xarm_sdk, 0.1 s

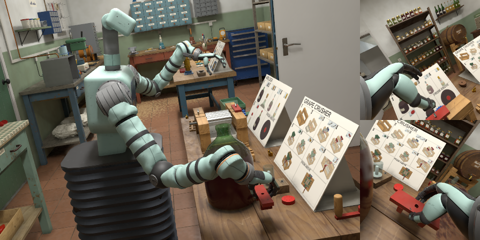R 485 -482 853, 7 34 -94, 100 0 7, 29, tips 12 17 105, 20 58 105, 5 58 105. L 491 319 1121, 31 -40 -86, -93 8 -37, 62, tips 13 -1 104, 20 -77 105, 5 -76 105. Base. Camera 266 -1486 1409, 0 96 -27, 99 -5 -15
right.set_servo_cartesian([484.7, -481.7, 853.0, 175.7, -20.0, 91.5])
right.set_gripper_position(305)
right.move_thumb(12.5, 16.8, 104.6)
right.move_index(19.7, 58.4, 105.4)
right.move_middle(4.9, 58.2, 105.1)
left.set_servo_cartesian([490.9, 318.5, 1121.0, -156.8, -20.2, -103.3])
left.set_gripper_position(658)
left.move_thumb(12.6, -1.4, 104.2)
left.move_index(19.7, -76.6, 105.3)
left.move_middle(4.9, -76.3, 105.3)
base.move(0.0, 0.0, 0.0)

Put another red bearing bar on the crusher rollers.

right.set_servo_cartesian([483.6, -481.0, 857.3, 175.7, -19.9, 91.6])
right.set_gripper_position(149)
right.move_thumb(13.9, 34.5, 100.6)
right.move_index(18.8, 49.7, 103.4)
right.move_middle(4.6, 49.6, 102.2)
left.set_gripper_position(656)
left.move_thumb(12.6, -1.7, 104.2)
left.move_index(19.7, -76.8, 105.3)
base.move(-0.1, 0.0, 0.0)
